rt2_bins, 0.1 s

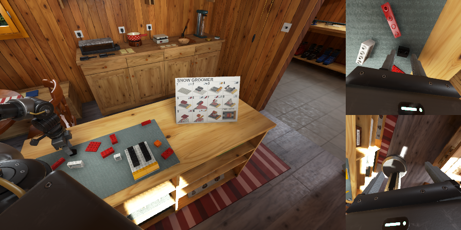R 459 -305 381, 0 0 -100, 0 -100 0, 110. L 255 734 48, 0 0 -100, 53 85 0, 41. Base. Head 28 42. Camera 124 39 690, 66 35 -67, 47 -88 0

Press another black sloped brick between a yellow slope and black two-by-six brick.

0 128 128 128 128 128 128 0 128 128 124 128 128 128 159 128 128 128 128 128
